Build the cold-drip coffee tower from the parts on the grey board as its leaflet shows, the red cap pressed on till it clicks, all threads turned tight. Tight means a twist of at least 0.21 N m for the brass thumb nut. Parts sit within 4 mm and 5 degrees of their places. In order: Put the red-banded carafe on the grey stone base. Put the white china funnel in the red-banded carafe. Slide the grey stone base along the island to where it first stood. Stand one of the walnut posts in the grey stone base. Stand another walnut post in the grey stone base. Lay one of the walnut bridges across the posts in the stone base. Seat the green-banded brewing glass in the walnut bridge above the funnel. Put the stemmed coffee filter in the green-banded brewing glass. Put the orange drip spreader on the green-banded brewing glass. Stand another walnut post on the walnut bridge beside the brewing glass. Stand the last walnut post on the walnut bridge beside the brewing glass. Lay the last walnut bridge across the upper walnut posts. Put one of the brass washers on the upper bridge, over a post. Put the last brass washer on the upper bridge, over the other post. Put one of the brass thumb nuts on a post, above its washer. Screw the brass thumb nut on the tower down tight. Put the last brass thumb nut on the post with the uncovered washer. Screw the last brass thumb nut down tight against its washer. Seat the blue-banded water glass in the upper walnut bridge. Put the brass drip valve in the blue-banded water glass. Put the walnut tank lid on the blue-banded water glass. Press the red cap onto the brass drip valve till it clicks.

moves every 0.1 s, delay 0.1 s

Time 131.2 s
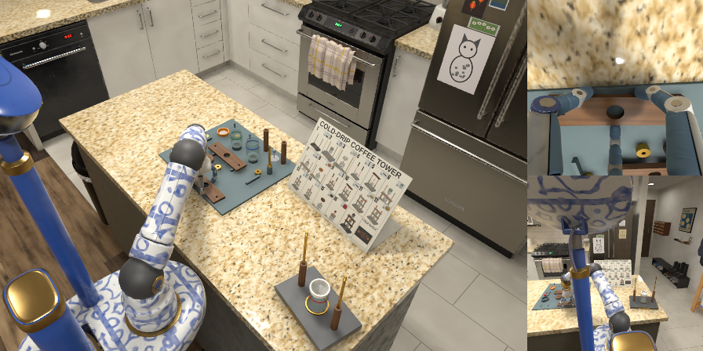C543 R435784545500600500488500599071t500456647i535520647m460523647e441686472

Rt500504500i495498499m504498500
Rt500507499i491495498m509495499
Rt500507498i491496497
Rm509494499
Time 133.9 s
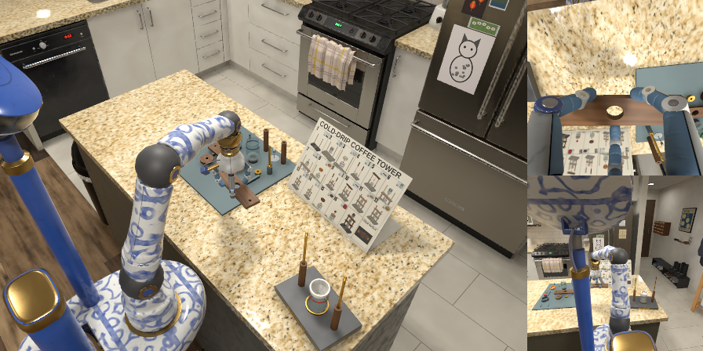C543 R470735493500600501493499600064t500461646i531515646m460523647e435652424

R534464452499502500500
R535465452499502500500
R535467451499502500500m509494499
R537470451
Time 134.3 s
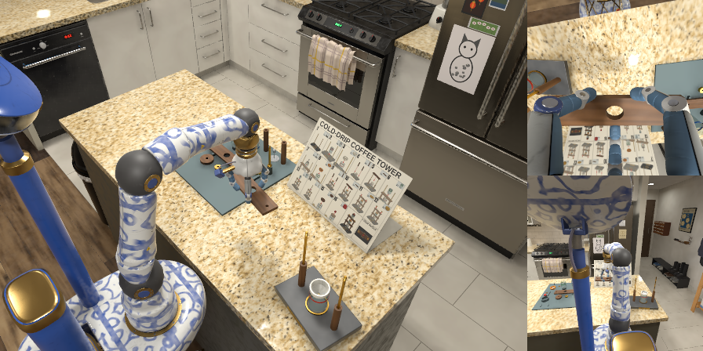C543 R483720473500600500496500600064t500461646i531515646m460523647e427649416

R539473450499501499500
R541477449499502499500
R542480450
R544485450499501500500
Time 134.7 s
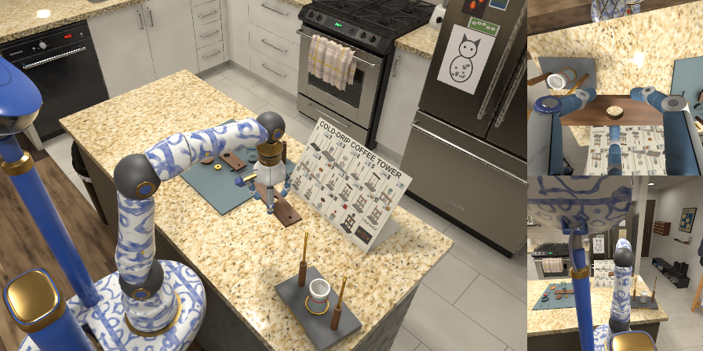C543 R499709452500600500498500600064t500461646i531515646m459523647e427648413

R546491450499501500500
R548497451
R548501454499501499500
R545504459
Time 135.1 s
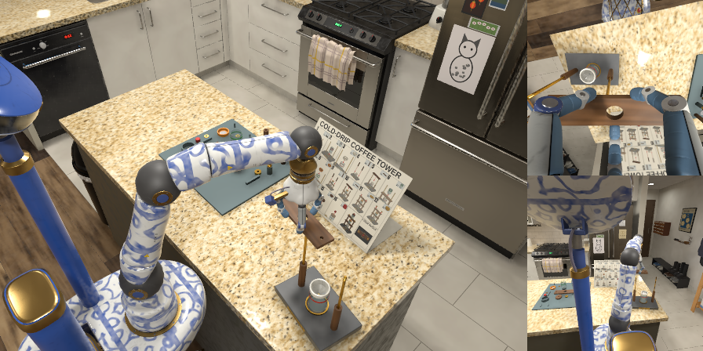C543 R515706434499600500499500600064t500461646i531515646m459523647e438651410

R539506465500501499500e533514489
R530507474
R521506482
R511503492
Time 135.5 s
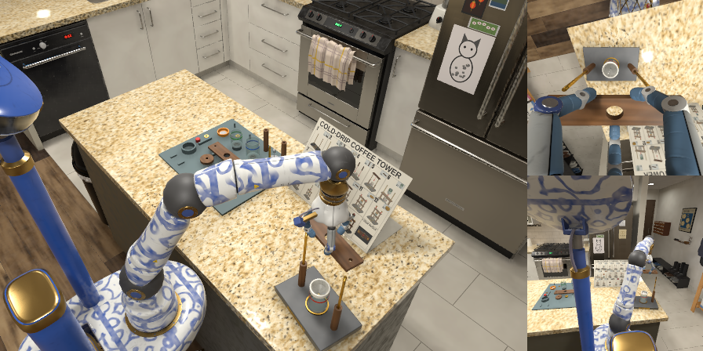C543 R532709417500600500500500600064t500461646i531515646m459523647e452657406

hold
hold
hold
hold
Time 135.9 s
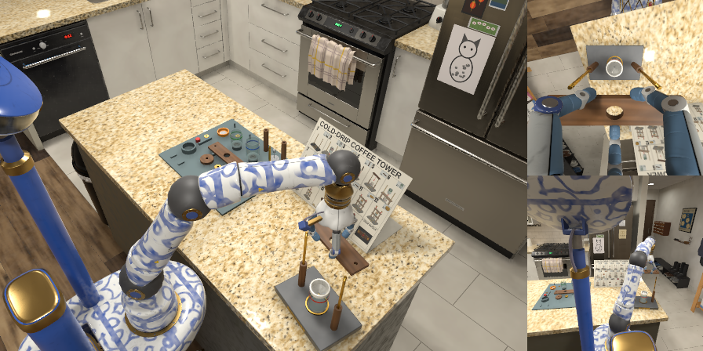C543 R534709416500600500500500600064t500461646i531515646m459523647e454658406

hold
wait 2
R492504496
R485508492501500499500
R485512491
